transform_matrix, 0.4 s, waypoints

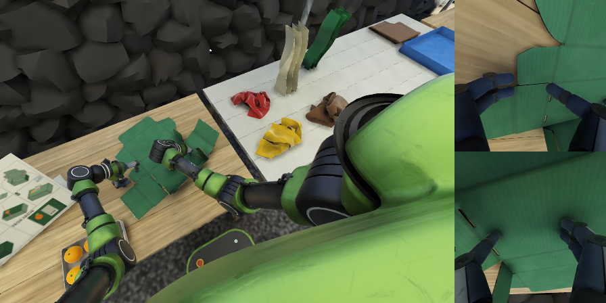R 581 -30 819, 18 7 -98, -21 98 3, 100, tips 0 -60 144, 12 57 146, -12 57 147. L 605 200 831, 9 -23 -97, 29 -92 25, 45, tips 0 32 130, 12 -30 130, -12 -31 130. Base. Head -29 60. Camera 86 -30 1669, 44 -24 -87, -48 -88 0
right matrix: -0.960 -0.212 0.182 0.581 -0.202 0.977 0.073 -0.030 -0.193 0.033 -0.981 0.819; gripper: 0.100; thumb: 0.000 -0.060 0.144; index: 0.012 0.057 0.146; middle: -0.012 0.057 0.147
left matrix: 0.952 0.293 0.089 0.605 0.306 -0.923 -0.233 0.200 0.014 0.249 -0.968 0.831; gripper: 0.045; thumb: 0.000 0.032 0.130; index: 0.012 -0.030 0.130; middle: -0.012 -0.031 0.130
base: 0.000 0.000 0.000
head: -0.500 1.052

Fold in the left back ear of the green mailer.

right matrix: -0.961 -0.223 0.164 0.579 -0.206 0.972 0.115 -0.031 -0.185 0.077 -0.980 0.804; gripper: 0.098; thumb: 0.000 -0.058 0.146; index: 0.012 0.056 0.147
left matrix: 0.940 0.334 0.071 0.611 0.341 -0.918 -0.203 0.207 -0.003 0.215 -0.977 0.827; gripper: 0.046; index: 0.012 -0.031 0.130
